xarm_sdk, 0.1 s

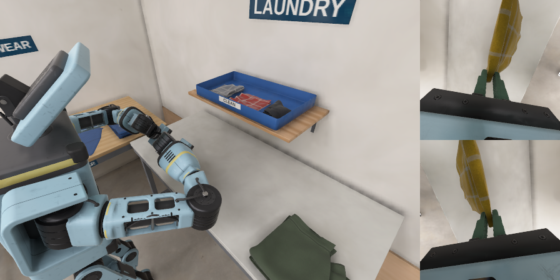R 471 -72 230, 57 12 -81, 81 1 58, 12. L 464 77 230, 57 -10 -82, -82 -1 -57, 15. Base. Camera 113 -701 860, 48 64 -59, 77 -63 -6
right.set_servo_cartesian([470.7, -71.7, 229.9, 144.4, -5.3, 94.9])
right.set_gripper_position(95)
left.set_servo_cartesian([464.0, 77.2, 230.3, -145.0, -5.1, -92.8])
left.set_gripper_position(113)
base.move(0.0, 0.0, 0.0)

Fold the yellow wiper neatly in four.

right.set_servo_cartesian([476.8, -72.0, 273.6, 142.6, -5.0, 95.0])
right.set_gripper_position(49)
left.set_servo_cartesian([470.8, 77.7, 274.1, -143.3, -4.5, -93.0])
left.set_gripper_position(56)
base.move(-0.2, 0.0, 0.0)
